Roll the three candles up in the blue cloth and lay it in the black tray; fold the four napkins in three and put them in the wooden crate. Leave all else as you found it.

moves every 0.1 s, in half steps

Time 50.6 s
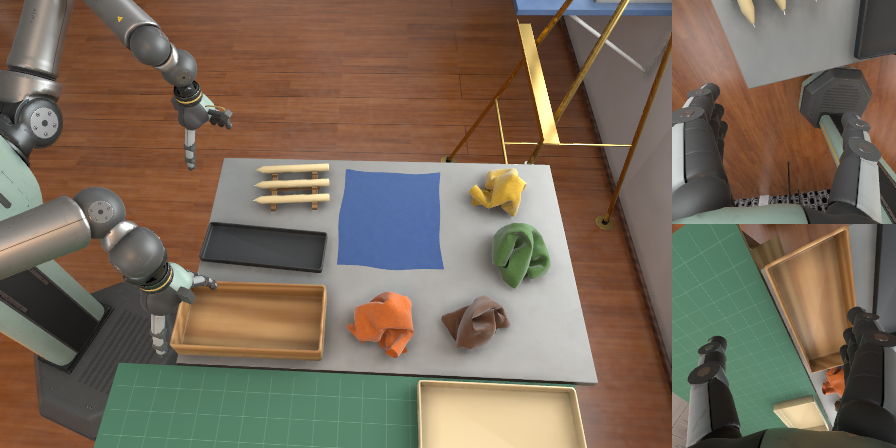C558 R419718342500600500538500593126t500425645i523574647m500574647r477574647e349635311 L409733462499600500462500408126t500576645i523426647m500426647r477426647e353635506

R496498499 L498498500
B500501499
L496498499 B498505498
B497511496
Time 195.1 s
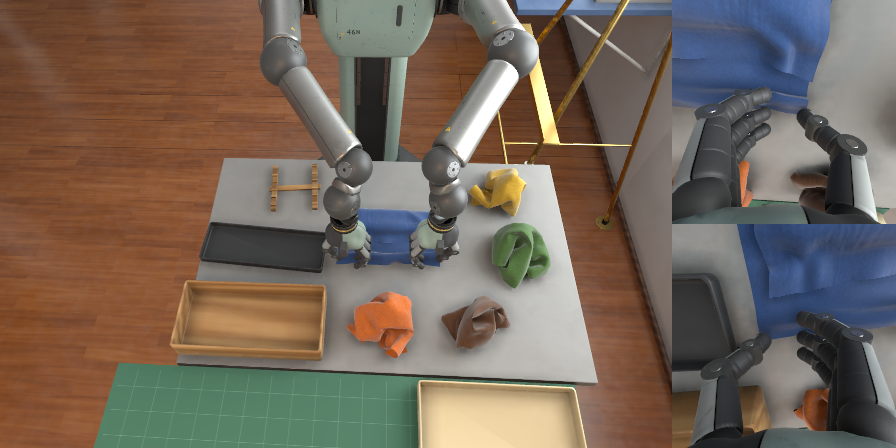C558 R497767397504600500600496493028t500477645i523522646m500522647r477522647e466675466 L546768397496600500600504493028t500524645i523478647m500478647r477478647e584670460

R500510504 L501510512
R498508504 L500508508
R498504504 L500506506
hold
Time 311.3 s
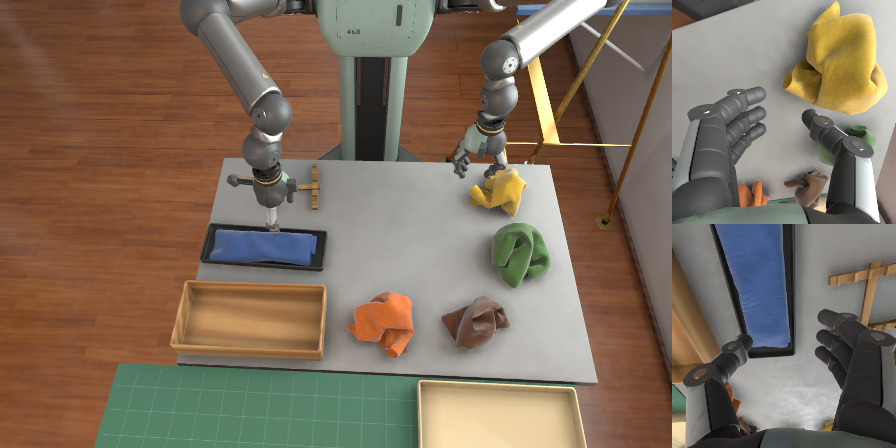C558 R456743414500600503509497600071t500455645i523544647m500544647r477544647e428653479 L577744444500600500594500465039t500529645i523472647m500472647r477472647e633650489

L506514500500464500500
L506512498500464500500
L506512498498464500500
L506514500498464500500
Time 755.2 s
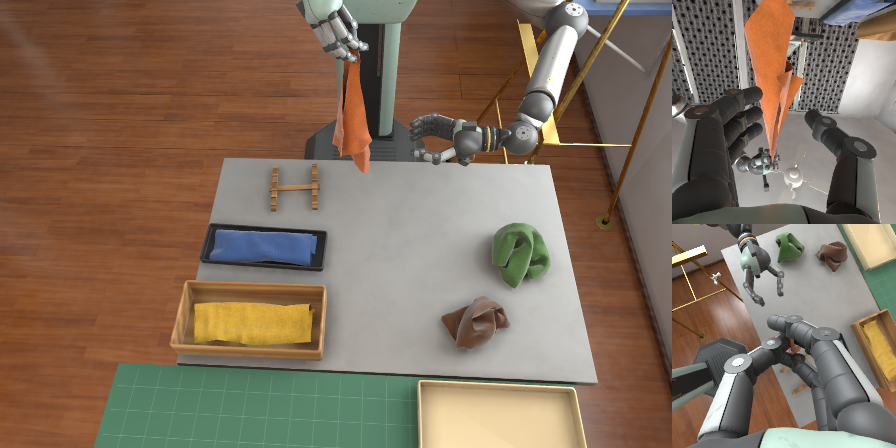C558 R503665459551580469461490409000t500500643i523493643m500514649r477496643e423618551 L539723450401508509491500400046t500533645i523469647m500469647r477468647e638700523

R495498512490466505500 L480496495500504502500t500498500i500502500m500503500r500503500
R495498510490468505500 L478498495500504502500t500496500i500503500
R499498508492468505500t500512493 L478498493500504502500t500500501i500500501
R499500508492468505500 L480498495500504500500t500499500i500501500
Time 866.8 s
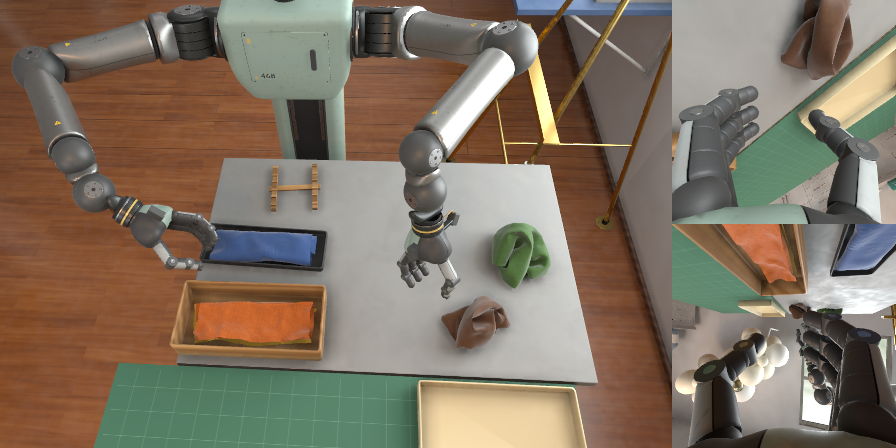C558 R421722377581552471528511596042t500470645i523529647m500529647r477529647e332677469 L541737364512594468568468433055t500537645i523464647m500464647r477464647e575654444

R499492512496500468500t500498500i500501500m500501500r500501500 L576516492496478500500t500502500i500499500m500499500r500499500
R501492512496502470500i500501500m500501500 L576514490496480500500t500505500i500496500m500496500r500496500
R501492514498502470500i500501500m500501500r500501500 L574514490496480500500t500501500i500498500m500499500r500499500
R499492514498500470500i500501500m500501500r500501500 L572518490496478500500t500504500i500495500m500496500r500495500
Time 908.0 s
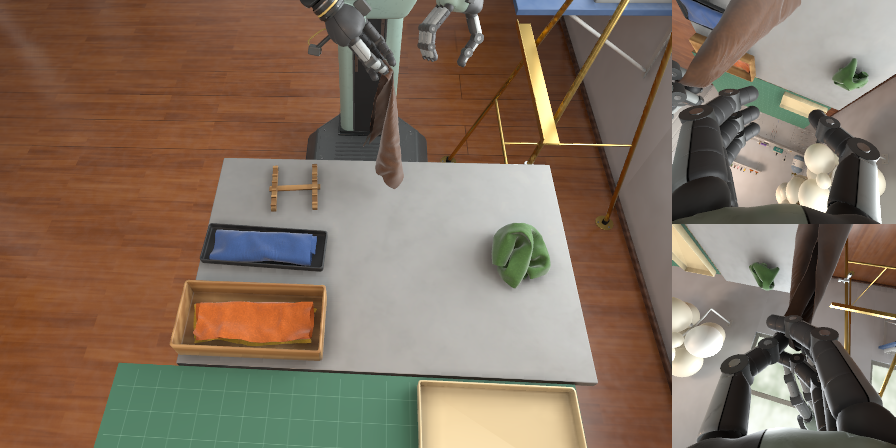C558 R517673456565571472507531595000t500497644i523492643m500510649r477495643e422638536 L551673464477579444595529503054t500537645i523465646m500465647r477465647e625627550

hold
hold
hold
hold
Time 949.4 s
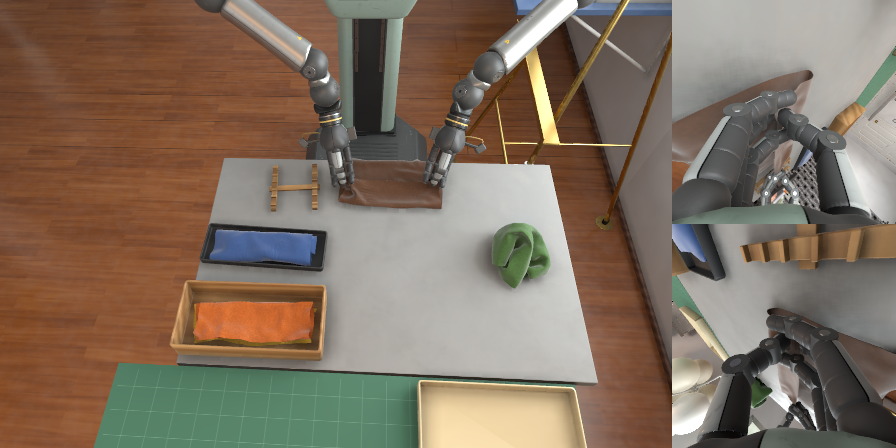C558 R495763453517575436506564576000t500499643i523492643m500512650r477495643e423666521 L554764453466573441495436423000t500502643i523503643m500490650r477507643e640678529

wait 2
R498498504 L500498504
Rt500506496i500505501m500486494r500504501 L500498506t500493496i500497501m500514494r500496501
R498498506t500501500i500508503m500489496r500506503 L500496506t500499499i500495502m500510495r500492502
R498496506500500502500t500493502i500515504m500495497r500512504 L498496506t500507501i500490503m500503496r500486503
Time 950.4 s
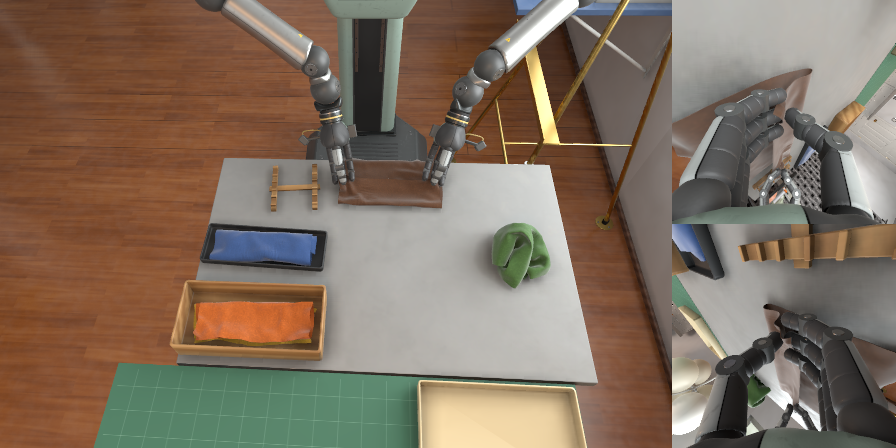C558 R495763455516575436505564577000t500490646i523507647m500507646r477506646e423665521 L555764455465573441496436424000t500510645i523493647m500492646r477493646e641678530

R499494512t500496500i500501500m500498498r500502501e502492502 L501494514502502498500t500505500i500498500m500501499r500497501
R499494514t500494500i500504500m500503499r500506501 L499494514t500504500i500496500m500496500r500495501
R501496516502500500500t500499500m500503501r500503500 L499494514t500501500i500497500m500496501
R499496512t500498500i500506500m500507502r500505500 L501494512t500503500i500494500m500493501r500494500
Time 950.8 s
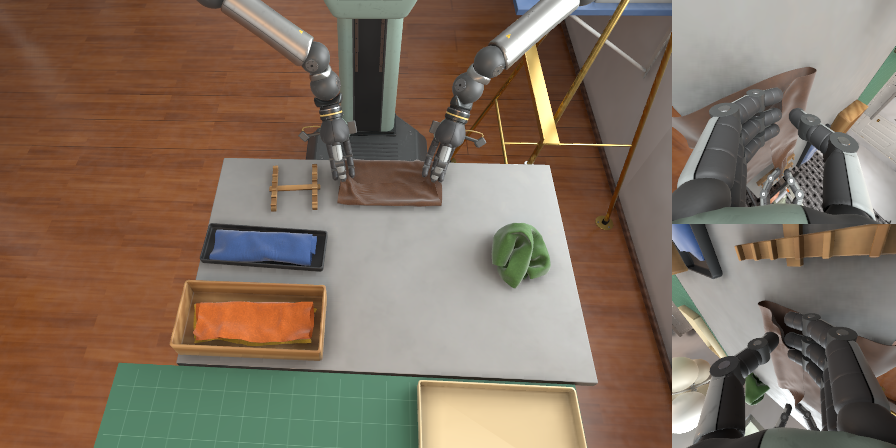C558 R495762458516576437505564577006t500485645i523510647m500509645r477511647e423664522 L555763458465574442494436423008t500515645i523489647m500489646r477488647e642677531

R499496508t500495500i500508500m500509502r500507500 L501494508t500506500i500492500m500491501r500492500
Rt500492500i500510500m500511501r500510500 L498498506502500500500t500508500i500490500m500490501r500491500
R500498504i500508500m500509500 Li500493500
Lm500496500
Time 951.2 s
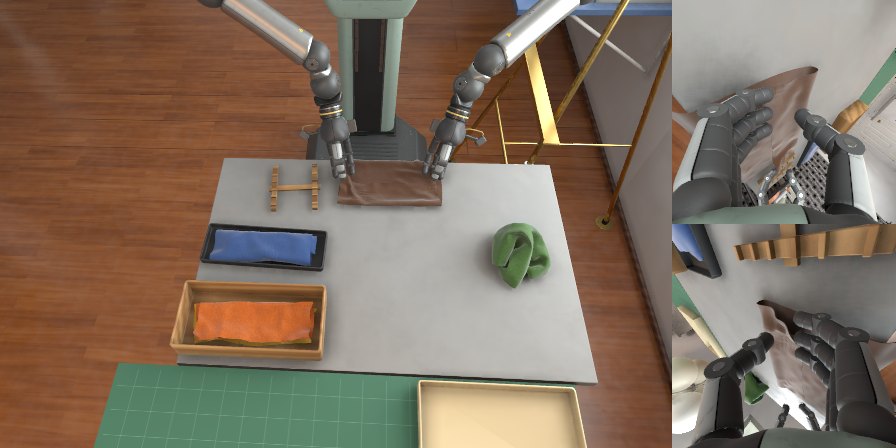C558 R495762459516576437505563577024t500479646i523520647m500520647r477520647e423663522 L555763458466574442494437423025t500522645i523480647m500479647r477480647e642677531

Rt500497499
hold
Rr500501500
Rt500499500 L498496502
R498494506502500500500i500501500m500501500r500501500 L498492506500498500500t500501500i500499500m500499500r500499500
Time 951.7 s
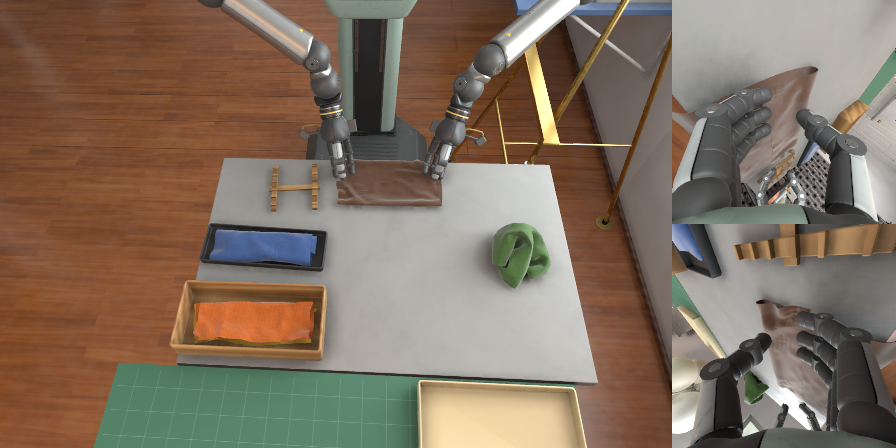C558 R495762459516576437505563577027t500477645i523521647m500522646r477521647e423663522 L555763458466574442494437422027t500523645i523479647m500479647r477479647e642677531

R499488514504502502500t500499500r500501500 L497488514502496496500
R500482526506502504500t500498500i500502500m500502500r500502500 L498484526504494494500t500503500i500497500m500498500r500498500
R502482534506504506500t500499500i500501500m500501500r500501500 L498482534505492492500t500501500i500499500m500499500r500500499
R505488544506504506500t500497500i500503500m500503500r500503500 L499486542503492492500t500503500i500497500m500497500r500497500
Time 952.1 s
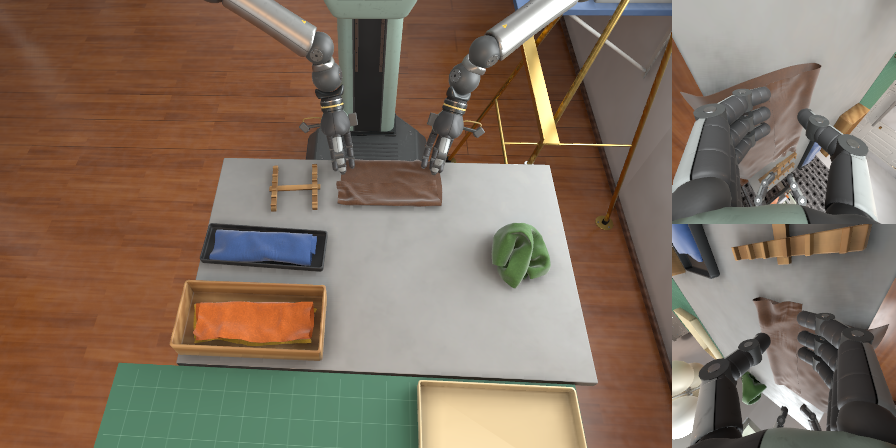C558 R495759463513579440505560580030t500475645i523523647m500523647r477523647e425660522 L555760463471577443495439421030t500525645i523477647m500477647r477478647e641674531

R508496552504504504500t500499500i500501500m500501500r500501500 L497492548503494490500t500500499i500500499m500499500r500499500
R508502556502502504500t500497500i500503500m500503500r500503500e524486494 L498498552503494490500t500503500i500497500m500497500r500496500
R508502556502502504500t500499500i500501500m500501500r500501500 L496500552501494492500t500501500i500499500m500499500r500499500
R508502556502504504500t500496500i500504500m500503500r500504500 L498500552501494492500t500504500i500496500m500497500r500496500
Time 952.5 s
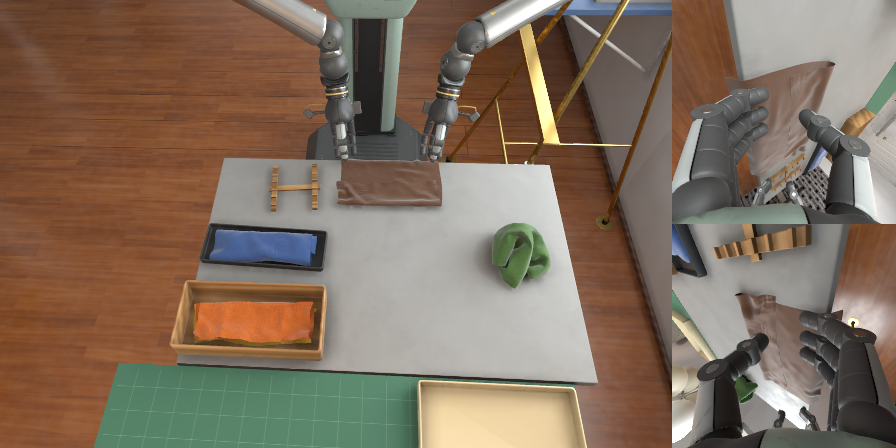C558 R497759475510580441505559581034t500473645i523525647m500525647r477525647e430657521 L555760474479579443495441419034t500526645i523475646m500475647r477475647e638671529

R508504556502504504500t500499500i500501500m500501500r500501500 L498500552501494490500t500501500i500499500m500499500r500499500
R505512548498504504500t500496500i500504500m500504500r500504500 L497506544497492490500t500504500i500496500m500496500r500496500
R505520538492504507500t500499500i500501500m500501500r500501500 L496518536491494493500t500501500i500499500m500499500r500499500e454490465
R504532526486504507500t500496500i500504500m500504500r500504500 L498532526485494493500t500504500i500496500m500496500r500496500e453508461
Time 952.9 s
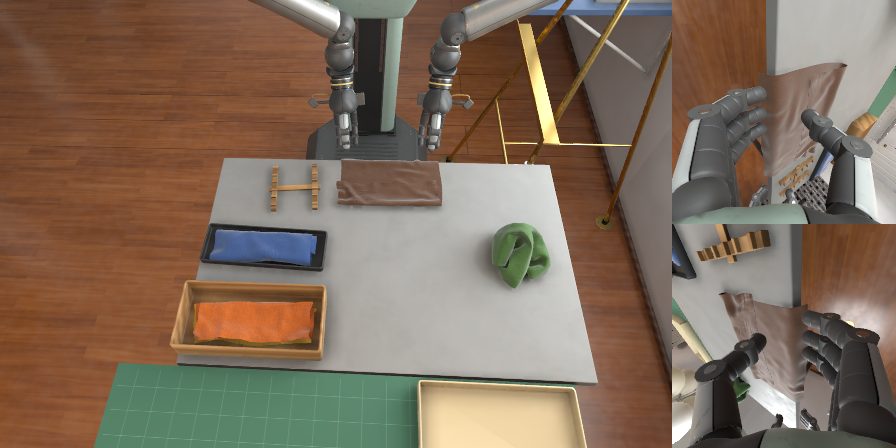C558 R499762485505580440505560580040t500471645i523528647m500528647r477528647e439656518 L555762483486579440495439421039t500529645i523472646m500472647r477472647e630668523

R503538518482504507500t500499500i500500499m500501500r500500499 L499538518481494493500t500501500i500499500m500499500r500499500e455534459
R500540506484504507500t500496500i500503500m500504500r500504500 L498540506484496495500t500504500i500496500m500497500r500496500e466546466
R500538494488504505500t500499500i500501500m500501500r500501500 L498538494488498497500t500501500i500499500m500500499r500499500e487554481
R499532490492502503500t500496500i500504500m500504500r500504500 L497532490492498499500t500504500i500496500m500496500r500497500e502548494
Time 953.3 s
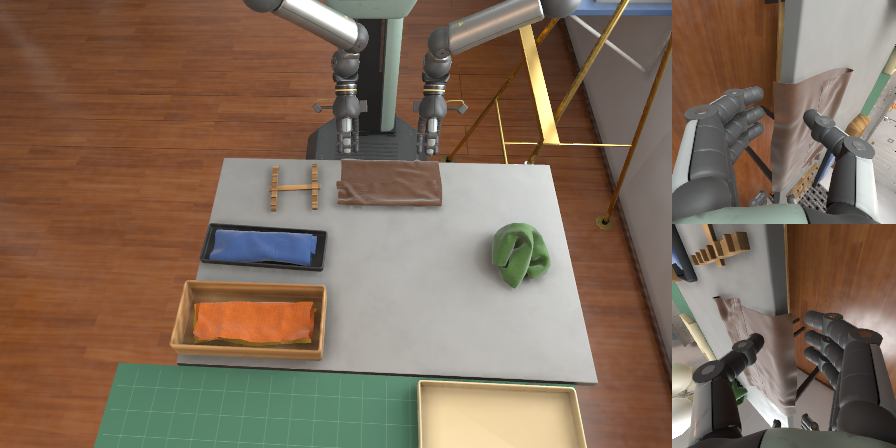C558 R499770486500573431504568573045t500468645i523530647m500531647r477531647e453663514 L555770484491572431495431428044t500531645i523469646m500470647r477469647e624676516

R499522492494502502500t500494500i500506500m500506500r500506500 L497524492494498498500t500507500i500494500m500493500r500494500
R498510496t500494500i500506500 L498510496m500494500
hold
hold
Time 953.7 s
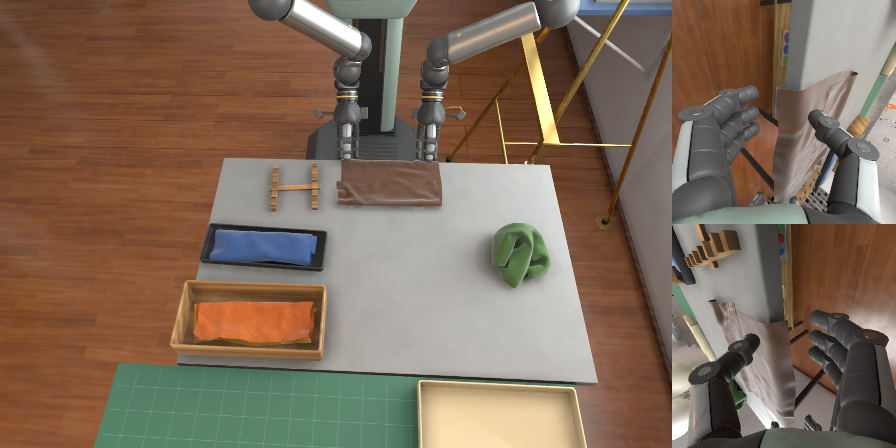C558 R499774484499571430504570571055t500463645i523536647m500536647r477536647e456667512 L555774482492570429496429430055t500537645i523464646m500464647r477464647e623681515

hold
R500500500t500499500 L498498500m500499500
R500502498t500498500i500501500m500501500r500502500 L500500498t500502500i500498500m500498500r500498500
R502502494 L502500496
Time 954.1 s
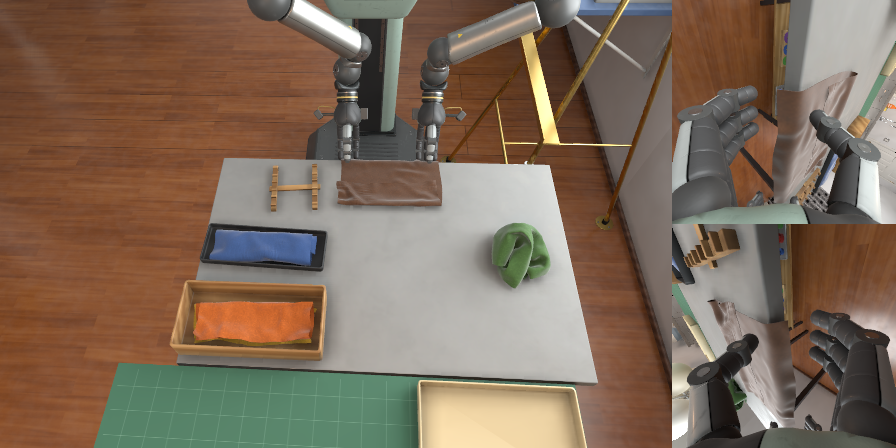C558 R499774483499571430504570571057t500462645i523537647m500537647r477537647e456667512 L555774482492570429496429430058t500538645i523463646m500463646r477463647e624681515

R501500492i500501500m500501500 L502500496
R501502492t500498500i500502500m500502500 L502502496t500502500m500499500e513508509
R501502492498500498500r500501500 L502502494i500498500m500498500r500498500e517514515
R503502490t500498500i500502500m500502500r500502500 L501502492t500502500e517514511
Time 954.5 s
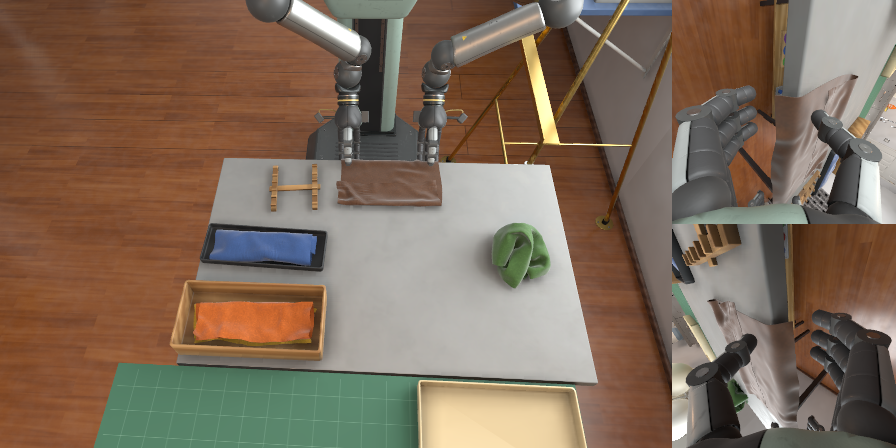C558 R500775481499571429505571570060t500460645i523538647m500538647r477538647e455668512 L556775480492570430496429430061t500540645i523462646m500462646r477462647e627682517

R501502490 L501500492
R499502490 L499498490
R499500490t500499500i500502500m500501500r500501500 L497498490t500501500i500499500m500499500r500499500
R499498488t500499500 L495496490
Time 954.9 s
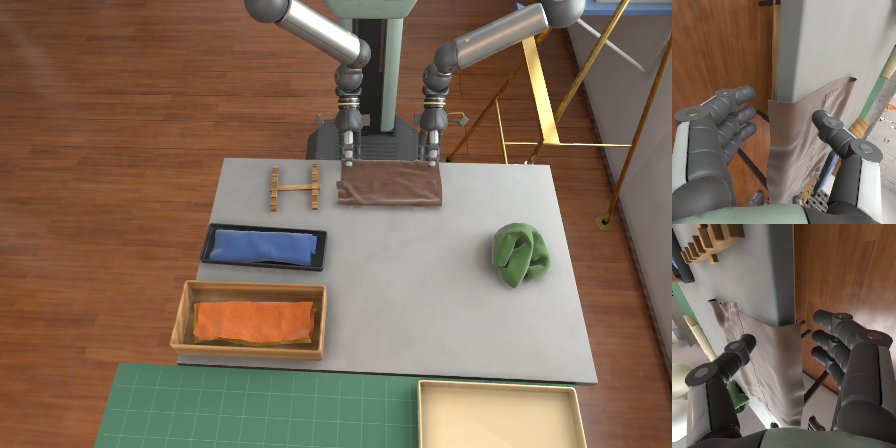C558 R500775478499570429505571570062t500459645i523539647m500539647r477539647e454668512 L556775477492570429496429430063t500541645i523461646m500461646r477461647e628683518

R497498488i500501500m500501500r500501500e480508499 L497496490
R497496488e474512500 L497496488
R497498490t500501500i500499500m500499500r500499500e476514500 L497498488t500499500
R500496496e484512499 L498496494t500496500i500502500m500502500r500502500
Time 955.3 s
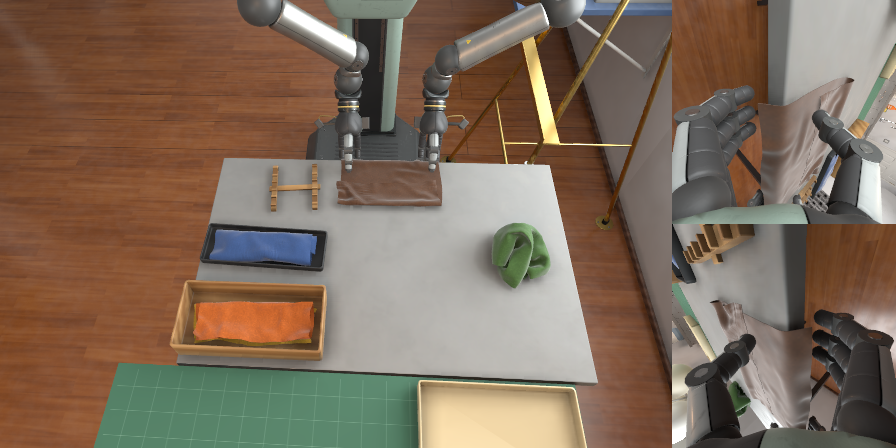C558 R500775476499571429505571570063t500459645i523540647m500539647r477540647e450670512 L556775475492570429496429430063t500541645i523460646m500460646r477460647e628683518

R500494500t500502500i500498500m500498500r500498500e492502501 L498492500t500499500i500501500m500501500
R500492506t500501500i500499500m500499500r500499500 L498490506r500501500
R499490508t500504500i500498500m500498500r500498500 L499490508t500495499i500503500m500503500r500503500
R501488510t500501500 L499490508502500500500t500499500i500501500m500501500r500501500
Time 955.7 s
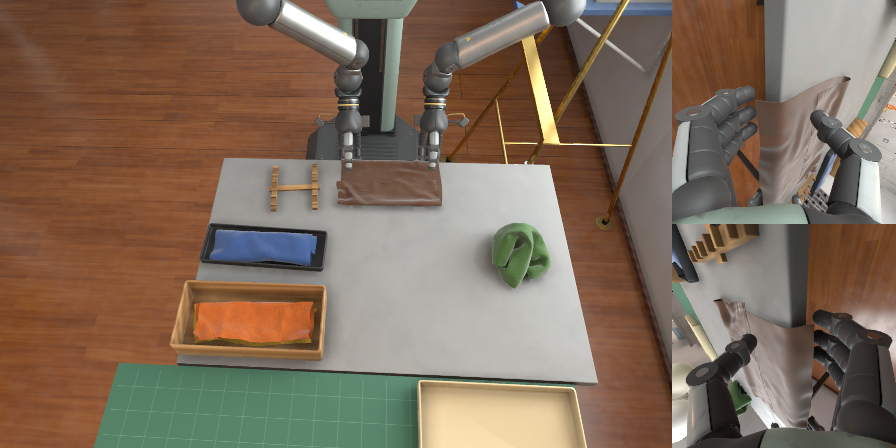C558 R500773476499570429505571570059t500461645i523538647m500538647r477538647e450670512 L556773475492570430496429430058t500538645i523462646m500462646r477463647e628682518

R499490508502500500500t500504500i500495500m500495500r500495500 L501490508t500496500i500504500m500504500r500505500
R499490508t500505500i500495500m500495500r500495500 L499490508t500495500i500505500m500505500r500505500
R499490508t500506500i500494500m500494500r500494500 L499490508502500498500t500494500i500506500m500506500r500506500
R501490508502500500500t500505500i500495500m500495500r500495500 L499490508i500505500m500505500r500505500
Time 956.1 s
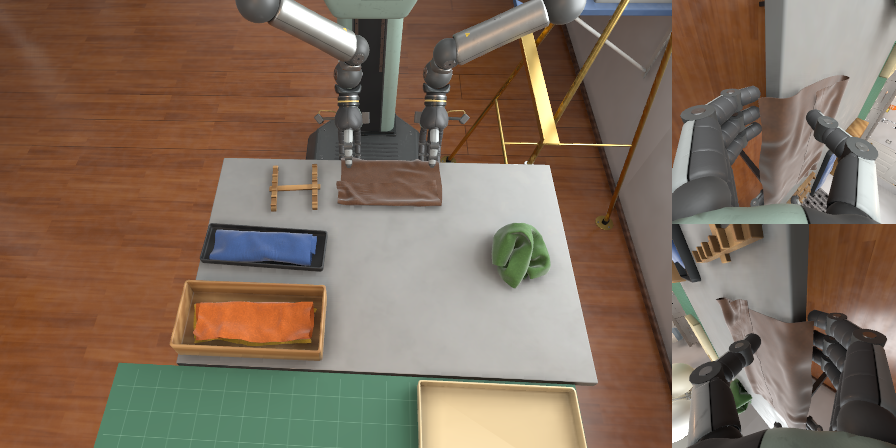C558 R500771478499571430505570571049t500465645i523533647m500532647r477532647e449668513 L556771477492572431495430428049t500534645i523467646m500467647r477468647e628680518

R501490508t500506500i500494500m500494500r500494500 L499488508502500500500t500494500i500506500m500506500r500506500
R499490508502500500500t500505500i500495500m500495500r500495500 L499488508504500500500m500505500r500505500
R499490508504500500500t500506500i500494500m500495500r500494500 L499490508t500494500i500506500m500506500r500506500
R499492508t500505500i500495500m500495500r500494500 L499492508504500500500t500495500i500505500m500505500r500506500
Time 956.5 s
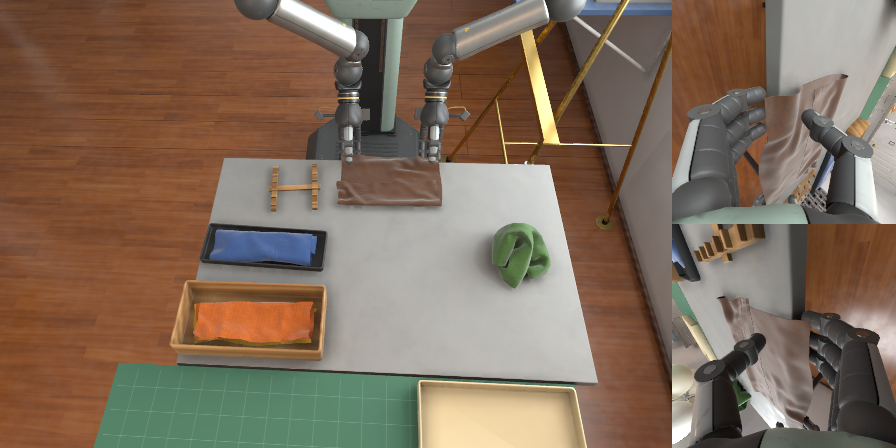C558 R500770479499573432505568573038t500471645i523526647m500526647r477526647e449667513 L556770478492573432495432427037t500528645i523473646m500473647r477474647e627679518

R498492506502500500500t500505500i500495500m500495500r500494500 L498492506t500495500i500505500m500505500r500506500
R498494506502500500500t500505500i500495500m500495500r500494500 L498494506502500500500t500495500i500505500m500505500r500506500
R498496506502500500500t500505500i500495500m500495500r500495500 L498494504t500495500i500505500m500505500r500505500
R500498504t500505500i500496500m500496500 Lt500496500i500505500m500505500
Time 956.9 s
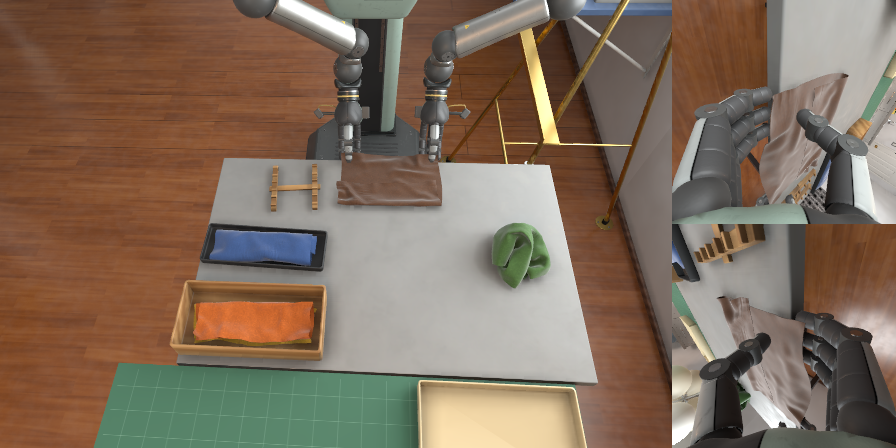C558 R500769480499574433505567574026t500477645i523521647m500520647r477520647e448666514 L556769479492574433495433426026t500523645i523479646m500479647r477481647e627678518

Rt500505499i500498499m500498499r500497499 Lt500496499i500502500m500502500r500503499
R500498502t500501500i500499500m500499500r500499500 Lt500499500r500501500
Rt500502500i500499500m500499500r500498500 Lt500497500i500501500m500501500r500502500
Rt500507498i500496499m500496499r500496499 Lt500493498i500504499m500504499r500504499
Rt500502500i500497500m500498500r500499500 L498498504t500499500i500501500m500501500r500501500
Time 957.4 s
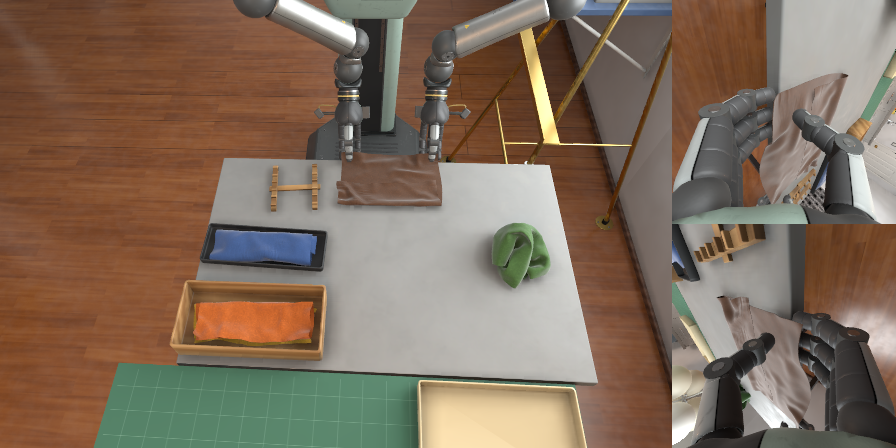C558 R500769480499574433505567574018t500482644i523517646m500517646r477516646e448665514 L556769479492574433495433426017t500517644i523482646m500483646r477484646e627677518

R498498504t500504500i500496500m500496500r500496500 Lr500501500
R498500506t500503501i500497501m500497501r500496501 L498500504t500498501i500503500m500503500r500504500
Ri500496500m500496500r500495500 L498500504i500504500m500504500
R500500506t500504500i500495500m500495500r500495500 L498500506t500496500m500504500r500505500
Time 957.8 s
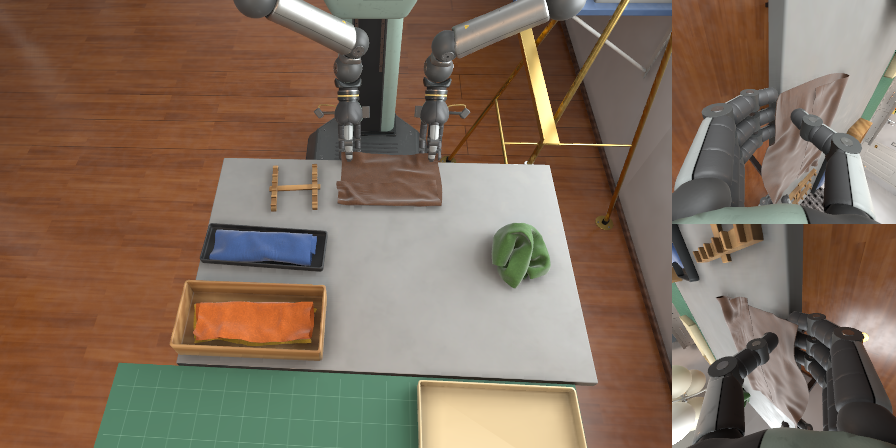C558 R500769480499574433505567574011t500485645i523514647m500514647r477512647e448666513 L556769479492574433495433426013t500516645i523485646m500485646r477487646e627678518

R500500506t500505500i500495500m500495500r500494500 Lt500496500i500504500m500504500r500504500
R498500506t500505500i500495500m500495500r500495500 L498498506t500496500i500504500m500504500r500504500
R498500506t500505500i500495500m500495500r500494500 Lt500496500i500504500m500504500r500505500
R498500506t500505500i500495500m500495500r500494500 L498498504t500496500i500504500m500504500
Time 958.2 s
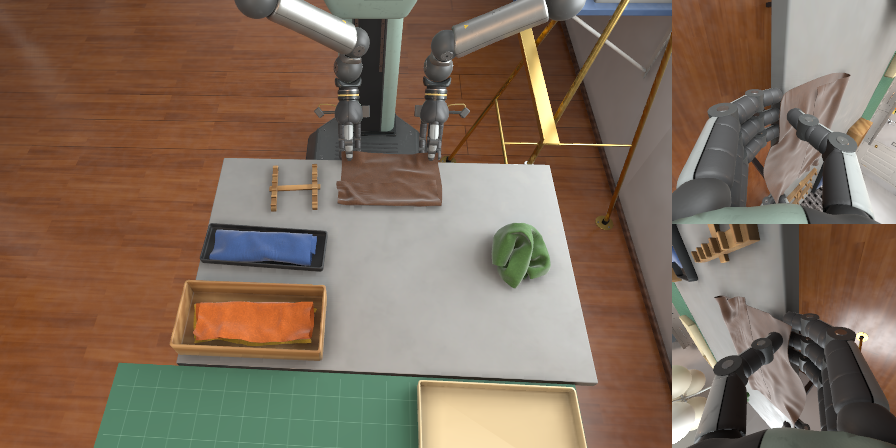C558 R500769481500574433505567574000t500490645i523508647m500508647r477506647e449666513 L556769480492574433495433426005t500512645i523489646m500489646r477492646e627678518

Rt500505500i500495500m500495500r500494500 Lt500496500i500504500m500504500r500505500
Rt500505500i500495500m500494500r500495500 Lt500496500i500504500m500504500r500505500
Rt500506499i500495500m500493499 Lt500496500i500504500m500505500r500505500
Rt500505498i500498499m500496498r500498499 Lt500495500i500504500m500505500r500505500
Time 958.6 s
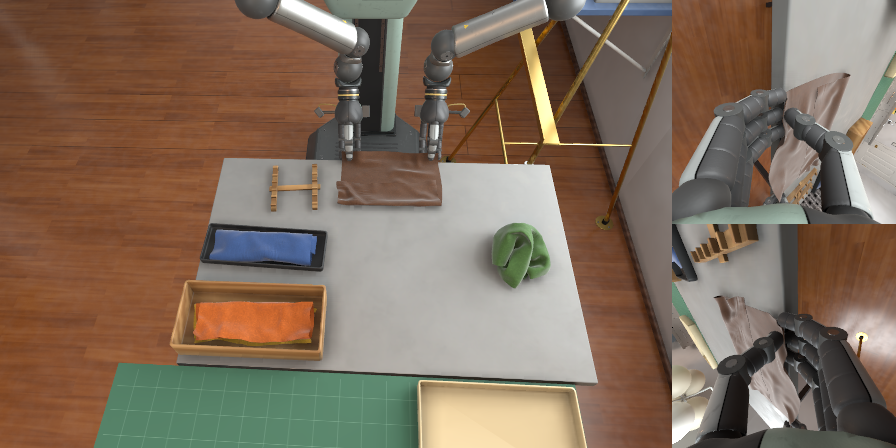C558 R500769481500574433505567574000t500490647i523502647m500507649r477501647e449666513 L556769480492574433495433426000t500510645i523494646m500492647r477497647e627678518

Rt500512494i500496498m500491496r500495497 Li500504500m500506500
Rt500518491i500493497m500488495r500492496 Li500505500m500505499
Rt500519490i500493497m500486494r500492496 Lt500498499i500505500m500503498
Lt500491496i500502499m500508497r500503499
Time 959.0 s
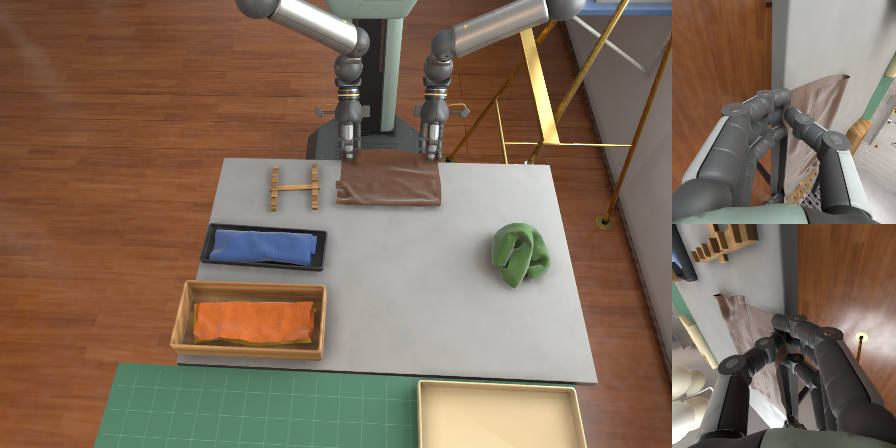C558 R500769481500574433505567574000t500493646i523496644m500509648r477495644e449666513 L556769480492574433495433426000t500509646i523499647m500492648r477500647e627678518

Lt500485493i500504497m500511495r500506497
Lt500481490i500505496m500514494r500508495
Lr500507496
hold
Li500501500
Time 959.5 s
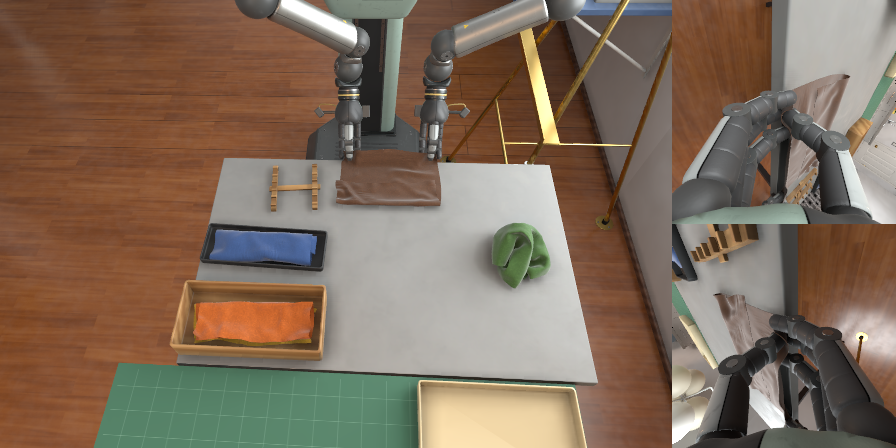C558 R501769481500574433505567574000t500493646i523495643m500509648r477494644e449666513 L556769480492574433495433426000t500507645i523504643m500491648r477504644e627678518

R498496500502500500500 L500496500502500500500
R498490496506500500500 L500490496506500502500
R497480488510500497500 L499480488510502503500
R497474484512500497500 L499474484512504503500
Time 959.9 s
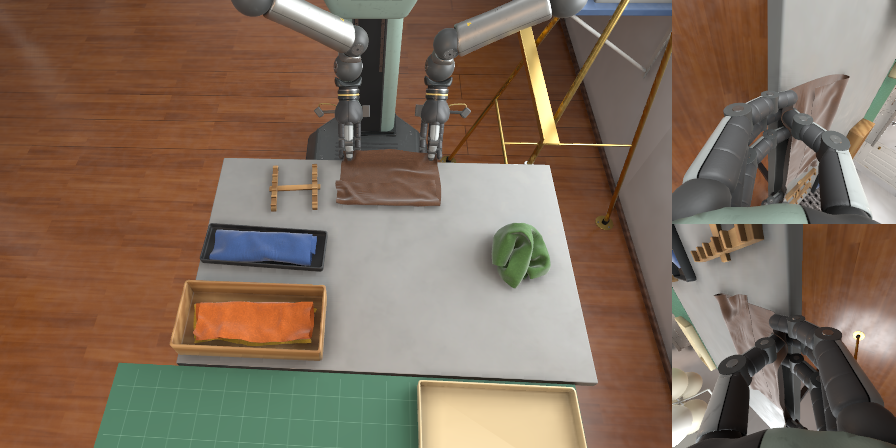C558 R500768480500577436505564577000t500493646i523495643m500509648r477494644e445664514 L556767479491577437495436423000t500507645i523504643m500491648r477504644e629676520

R496470478516500497500 L499470480516504503500
R496466474518500497500 L498466474518504505500e511474515
R496466470520500497500m500485494 L498468470520502505500
R496468466522500496500 L498470468522502504500
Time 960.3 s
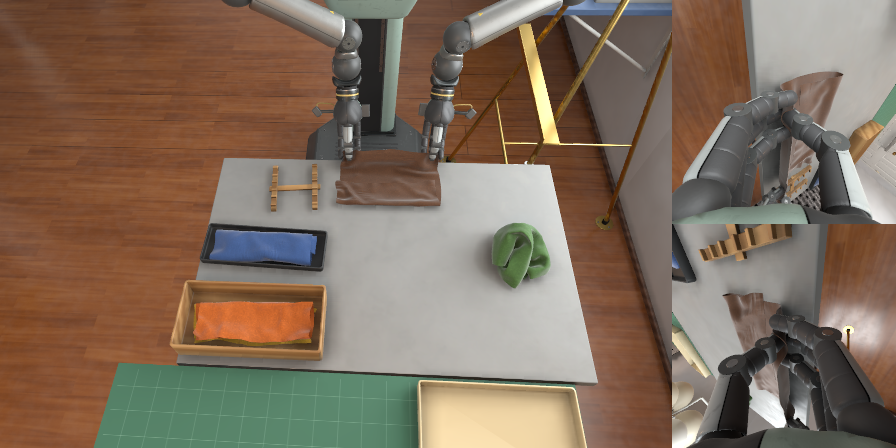C558 R500761474501584446506554584000t500493645i523495643m500509648r477494644e438660517 L556761473487584447495446416000t500507645i523504643m500491648r477504644e632671523

R496474464524498496500 L500474466522504504500
R495478462524498496500e490490507 L499478462522504506500
R495480458524500496500e500494502 L497480458524502506500
R497482458524500496500 L499484458524502504500
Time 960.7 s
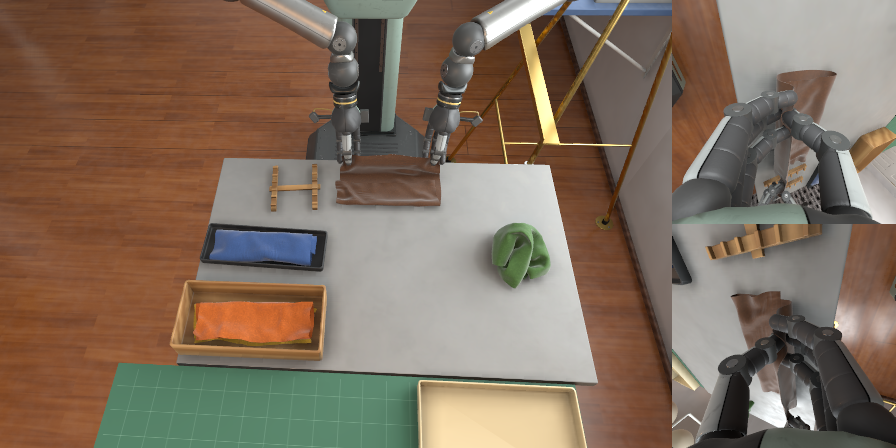C558 R499757467503591460506540591000t500493645i523495643m500509648r477494644e435658519 L555757466483590461494460409000t500507645i523504643m500490648r477504644e631669523

R495490458524498496500 L499490458524502504500
R495498458524498496500r500497499 L499498460526502502500
R495506458524500496500 L499504460526500502500
R495510458526500496500 L497508458524500502500
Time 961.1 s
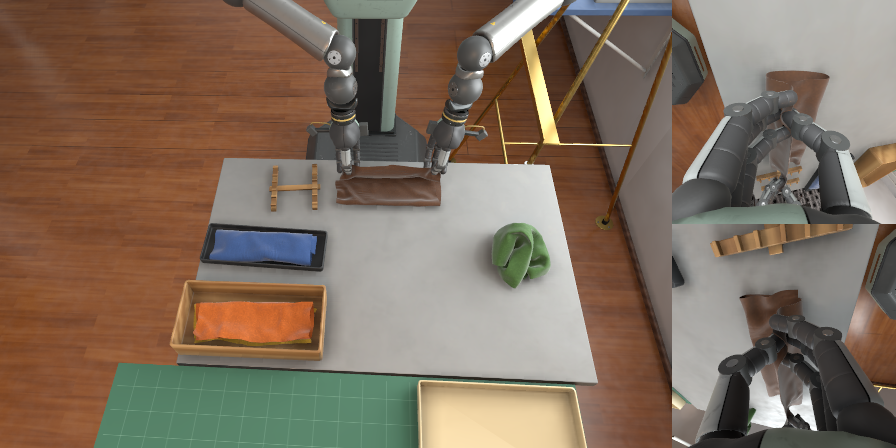C558 R499757457506598479506520598000t500493645i523495643m500510649r477495644e440661516 L555757456480596482494480402000t500507645i523504643m500490648r477504645e623668517

R495514460526500496500 L497514462524500500500
R496522464524500496500 L498520468524500500500
R496526472520500497500 L500524474520500499500
R497526480518502499500 L499526480518500499500
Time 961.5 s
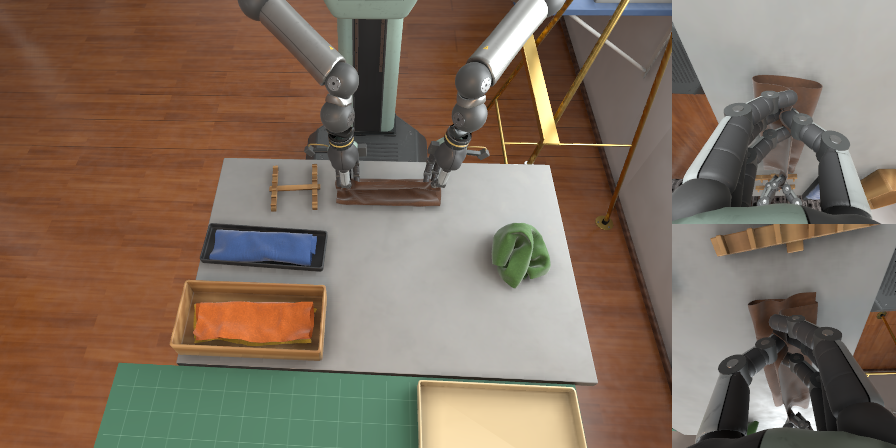C558 R498762449509600498506502600000t500493645i523495643m500510649r477495645e452668512 L554761449479598500493498400000t500507645i523504643m500490649r477504645e610671510

R497522486514502499500 L499522486514500499500
R497518490510500499500 L499516490510500499500
R498510496506500500500 L500508496506500500500
hold
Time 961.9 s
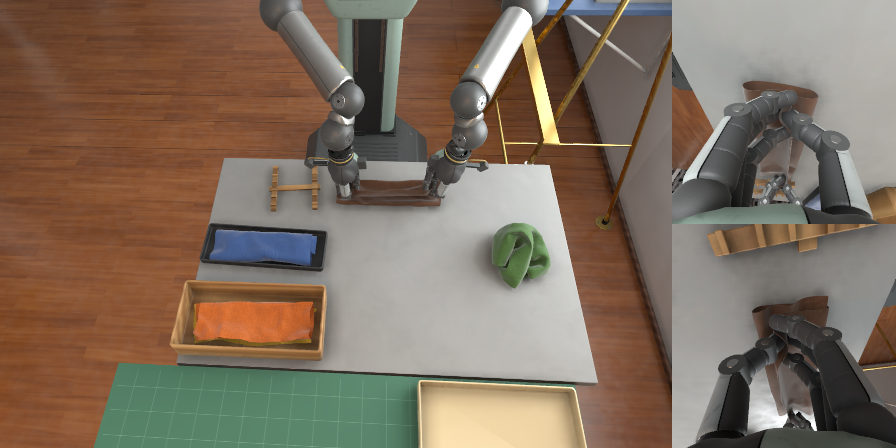C558 R498766447509599506507493600000t500493645i523495643m500510649r477495645e463673511 L554766446479597509493507401000t500506645i523504643m500490649r477504645e600673506

hold
L500498502
hold
R498500502
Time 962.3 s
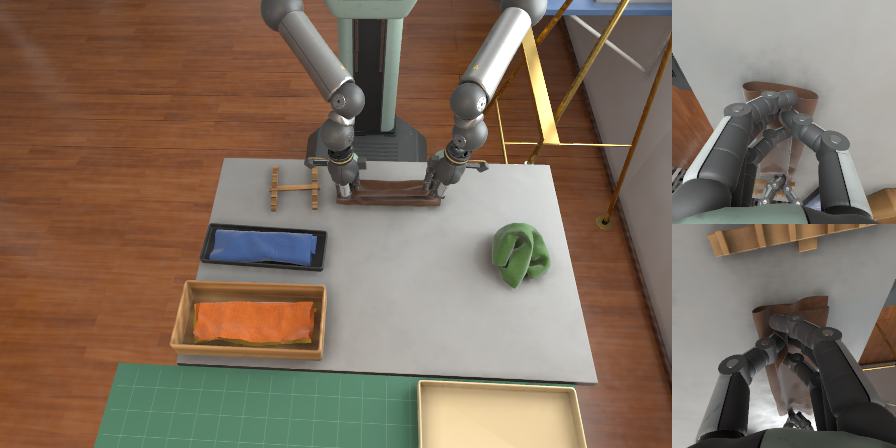C558 R498766447509599506507493600000t500493645i523495643m500510649r477495645e463673511 L554766446479597509493507401000t500506645i523504643m500490649r477504645e600674506

R498500500 L500498500
R498498500t500514493i500502501m500487495r500499499 L500498500498498498500t500486493i500498501m500514495r500502499
R496498498498500500500t500508496i500505502m500490496r500503500 L500498498t500492496i500496502m500510496r500498500
R496498498t500500499i500511503m500496497r500510501 L500496498498500500500t500500499i500490503m500504497r500490501
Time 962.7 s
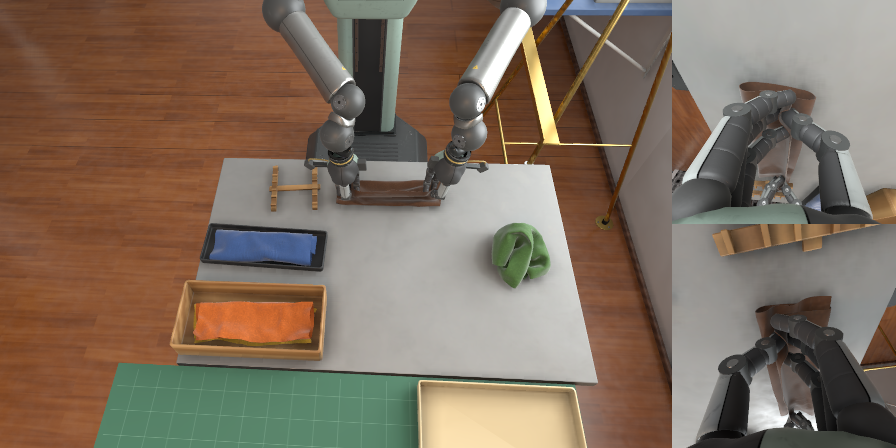C558 R498766446509599506507493600000t500493645i523496644m500510649r477497645e464674511 L554766445480598508494506400000t500507645i523502644m500490649r477503645e600674506

R496500496498500500500t500497500i500511503m500498498r500511502 L498498498498500500500t500504500i500489503m500502498r500489502
R498500496496500500500t500498500m500497498r500510502 L498498496496500500500t500503500i500492502m500503498r500490502
R500498496t500497500m500497498r500505501 L498498496t500504500m500503498r500495501
R498498496498500500500t500496500i500504500m500499498r500504500 L498496496498500500500t500504500i500496500m500500498r500496500
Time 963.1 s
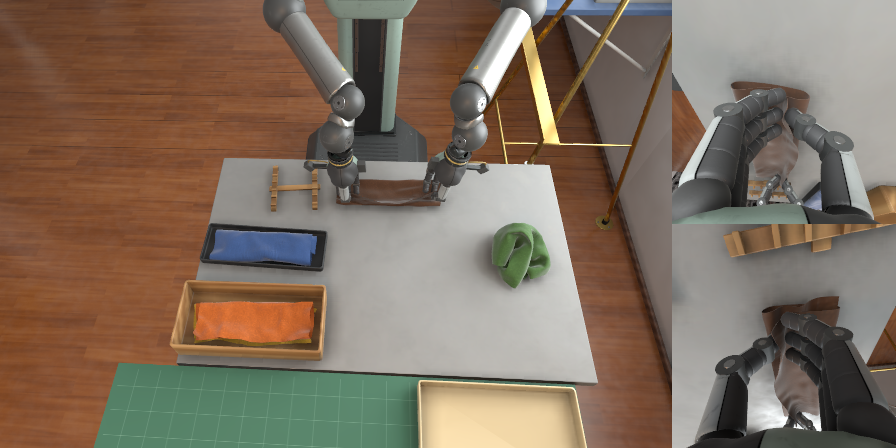C558 R498766444509600504507495600000t500490645i523507647m500508647r477508647e464674511 L554766444480598506494504400001t500510645i523492647m500492646r477492647e600674506

R500498496498500500500t500495500m500501499 L498496496498500500500t500505500m500499499
R498498496496500500500i500504500m500503500r500503500 L498498494496500498500t500503500i500496500m500496500r500497500
R498496496494500502500 L498496494494500496500t500502500
R498496494492500503500t500498500i500504500m500504501r500504500 L498496494492500495500t500503500i500496500m500495501r500496500
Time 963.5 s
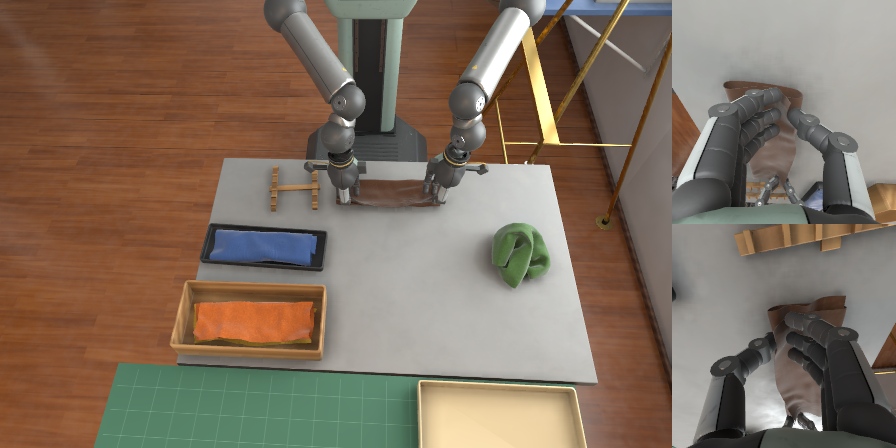C558 R498766442508600501507499600007t500486645i523511647m500510646r477511647e465674511 L554765442481598502494501400007t500514645i523488647m500489646r477489647e599673506

R498496494492500503500t500498500 L498494494492498495500
R498496494494500502500t500497500i500504500m500504500r500504500 L497496492494498494500t500503500i500496500m500496500r500496500
R500494494494500502500m500503500 L497494492494500494500t500503500
R500496494494500502500t500497500i500503500m500503500r500503500 L497496492494500496500t500503500i500497500m500497500r500497500
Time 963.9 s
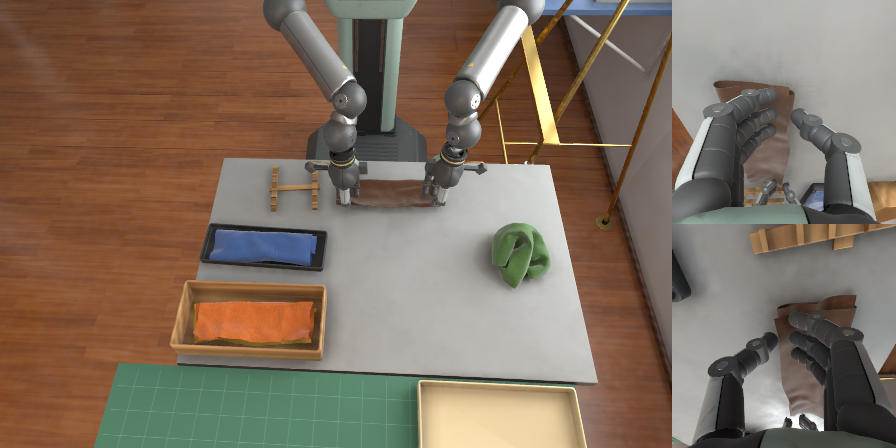C558 R498765440506600497507503600012t500484645i523514646m500514646r477514647e464673511 L554765440485599498494497400014t500517645i523485646m500485646r477485646e599672506

R498496496494500502500 L498496494494500496500t500503500
R498496498494500502500t500497500i500503500m500503500r500503500 L498496496494500496500t500503500i500497500m500497500r500496500
R498496498t500494500i500506500m500506500r500506500 L498496498496500496500t500506500i500494500m500494500r500494500
R498498500498500500500t500491500i500509500m500509500r500508500 Lt500509500i500491500m500491500r500491500
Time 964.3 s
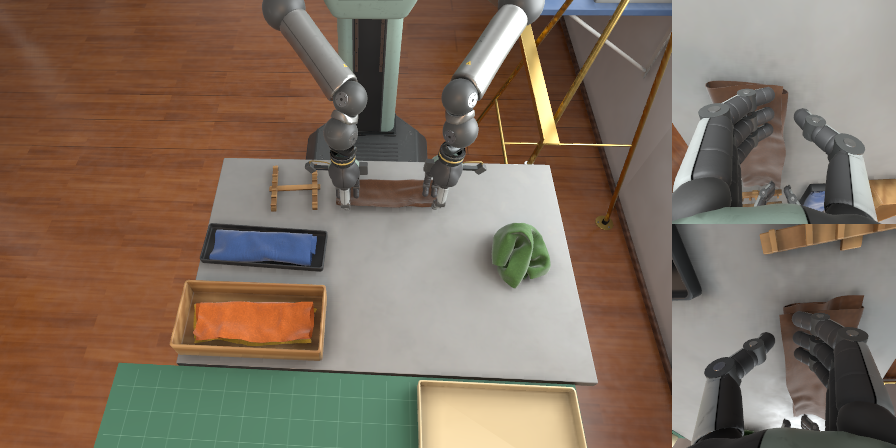C558 R497765438505600493507507600022t500479645i523519646m500519647r477519647e464673511 L553765438488599494494493400024t500521645i523480646m500480646r477480646e598672506

Rt500489500i500511500m500511500r500510500 Lt500511500i500489500m500489500r500489500
Rt500488500i500511500m500512500r500511500 Lt500512500i500488500m500488500r500488500
Rt500489500i500511500m500511500r500511500 Lt500510500i500490500m500490500r500490500
Li500494500r500494500
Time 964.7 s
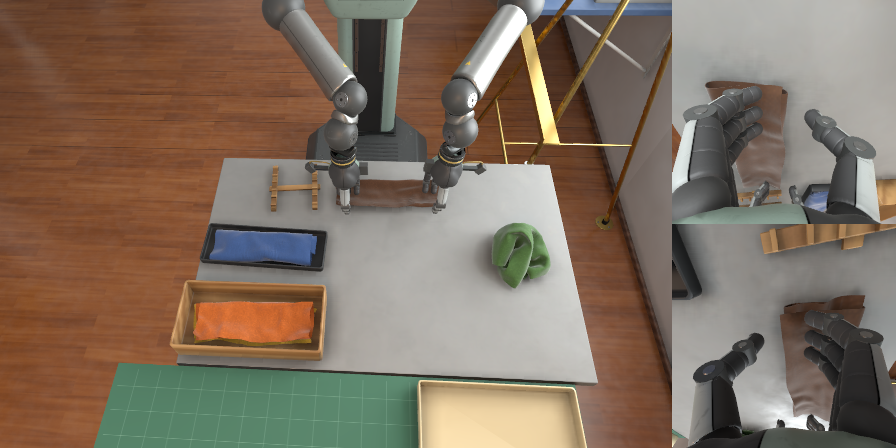C558 R498765438505600493507507600045t500468645i523530647m500531647r477530647e464673511 L553765438488599494494493400046t500532645i523468647m500469646r477468647e598672506

Ri500504500
hold
R500498504498500500500 L496496504498500498500
R503496508494500500500 L490496507494500496500
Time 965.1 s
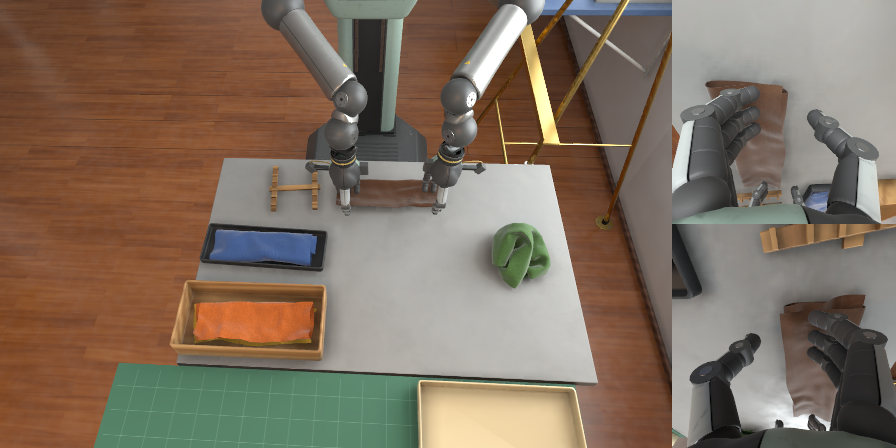C558 R498765438504600492507508599052t500464645i523534647m500534647r477534647e464673511 L553765438488599493494492400052t500536645i523466647m500466646r477466647e598672506

R505494510492500503500 L485496509492500497500
R507494510490500503500 L483494509492500497500e496494500
R509496507490500501500 L484496507490500497500e496492500
R507500508490500501500 L487500509490500495500
